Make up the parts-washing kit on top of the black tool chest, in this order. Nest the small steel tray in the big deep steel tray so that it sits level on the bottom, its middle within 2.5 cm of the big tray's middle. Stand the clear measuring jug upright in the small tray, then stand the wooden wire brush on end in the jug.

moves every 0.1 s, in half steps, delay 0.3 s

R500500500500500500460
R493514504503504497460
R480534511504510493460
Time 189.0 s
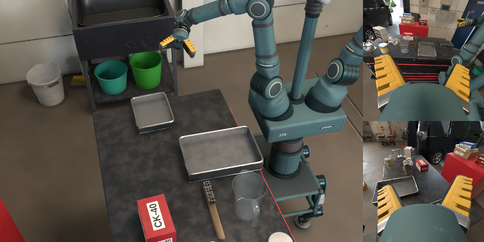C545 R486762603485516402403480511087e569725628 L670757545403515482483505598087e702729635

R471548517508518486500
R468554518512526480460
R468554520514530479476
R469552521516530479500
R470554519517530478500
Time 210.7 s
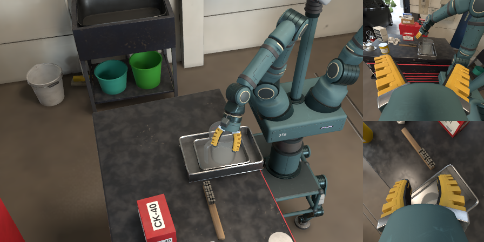C545 R526804506482584449403493522051e586726590 L670757545403515482483505598087e702729635

R478532467501480496500e427516478 L502500501
R479534469501482496500e454520465
R481536470501482496500e475522454
R483538471503480497500e487526441
R479550469503476497500e491536425
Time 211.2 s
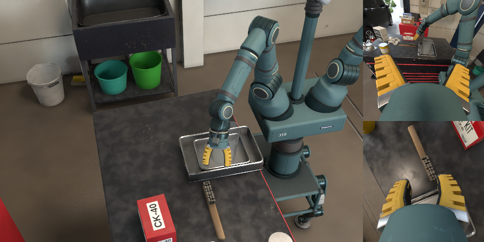C545 R520811497494586449400496505051e565730584 L670757546403516482483505598087e702729635

R476564466504472495500e483548419
R481564472503476497500e477546433
R488554484501484498500e481534457
R497530495e489516478
R500510500500498500500
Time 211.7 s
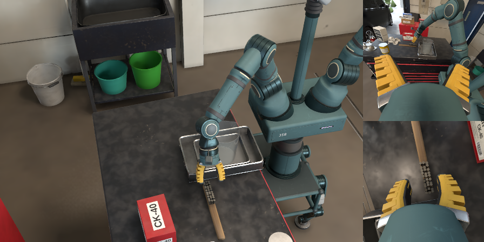C545 R514826489508587452401499483051e561740566 L670757545403516482483505598087e702729635

hold
hold
hold
hold
R500498500
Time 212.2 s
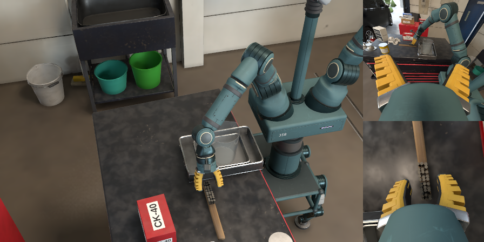C545 R514829488510587452402500480051e560742563 L670757545403515482483505598087e702729635

R502498501
R502498501
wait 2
R500522494
R499544489
R499552487
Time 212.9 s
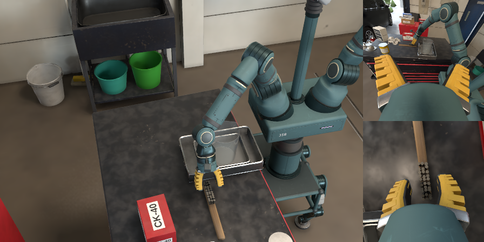C545 R514829488510587452402500480051e560742563 L670757545403515482483505598087e702729635

R501548488
R502538492500502500500
R504526495
R501514496
hold
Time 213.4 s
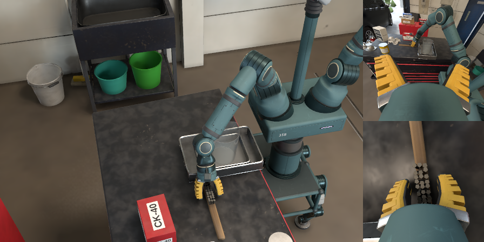C545 R514841485510587452402500481051e558748556 L670757545403515482483505598087e702729635

hold
R500502500500500500490
R500502500500500500490
R500502500500500500490
hold
R500504500500500500490
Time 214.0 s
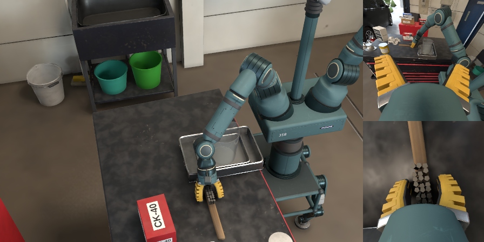C545 R515842485509587452402500481051e558748556 L670757545403515482483505598087e702729635

R502504499500500500460
R502504499502500501490
R501504498502500501470
hold
hold
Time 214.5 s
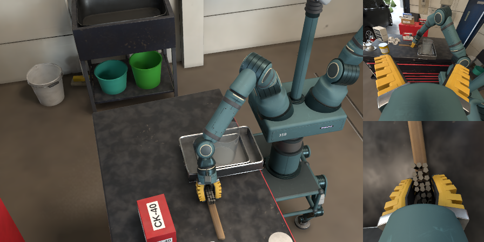C545 R515842485509587452402500481024e558748556 L670757546403515482483505598087e702729635

hold
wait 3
R499482498
R499456498500498500500
R499426502503494503500
R502412509506488508500
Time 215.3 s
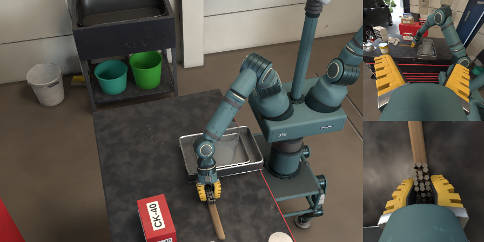C545 R515841485509588453402500481022e558748556 L670757545403515482483505598087e702729635

R502418515510482515500
R501432519513478520500
R502440521515476523500
R502442523516474523500
R502442523516474523500e530484519
